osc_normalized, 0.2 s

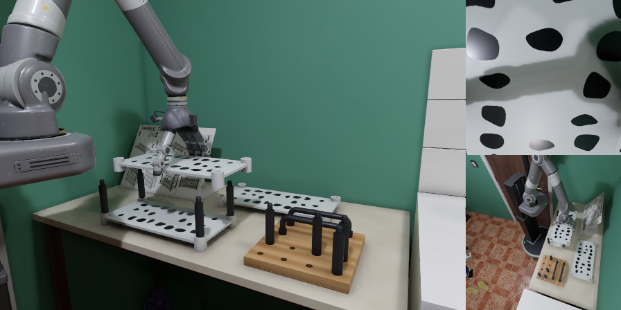R 440 1 195, 1 0 -100, 96 29 1, 152, tips 0 -104 169, 30 102 171, 0 101 171, -30 101 171. Camera -94 -797 410, 67 71 -20, 72 -69 -2

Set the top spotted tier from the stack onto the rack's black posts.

[-0.193, 0.077, -0.024, 0.000, 0.000, 0.000, -1.00, 0.000, 0.000, 0.000, 0.000, 0.000, 0.000, 0.000, 0.000, 0.000, 0.000, 0.000, 0.000]
